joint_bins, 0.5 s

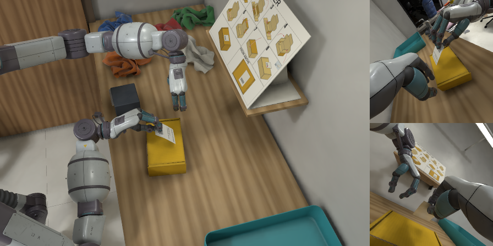R joints 65 24 -71 122 -46 -91 73, 685 30 170, 81 -12 -57, 57 -9 82, 0, tips 21 50 152, 30 65 154, 6 68 153. L joints 90 36 -53 79 96 -85 -59, 795 147 148, 0 -1 -100, 6 100 -1, 25, tips 21 -35 153, 30 -82 155, 6 -81 154. Torso joints 441. Base. Camera 571 -813 1239, 16 61 -78, 96 -26 0

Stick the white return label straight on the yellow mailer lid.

127 132 130 122 129 136 135 0 128 128 128 128 128 128 128 128 128 128 128 128 128 128 128 128 55 128 128 128 128 128 128 128 128 128 128 128 128 128
